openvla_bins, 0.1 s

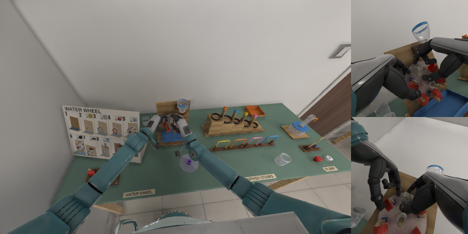R -18 21 668, -55 -29 78, -4 -93 -37, 24, tips 15 20 125, 15 74 126, 7 43 74. L -58 37 675, 49 12 86, -6 99 -11, 37, tips 15 -11 125, 15 -82 126, 7 -44 74. Base. Head -6 46. Camera 1446, 0 -69 -72

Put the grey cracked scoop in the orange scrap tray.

128 128 128 128 128 128 63 128 128 128 128 128 128 128 128 128 128 128 128 128 128 128 103 128 128 128 129 128 127 128 128 128 128 128 128 128 128
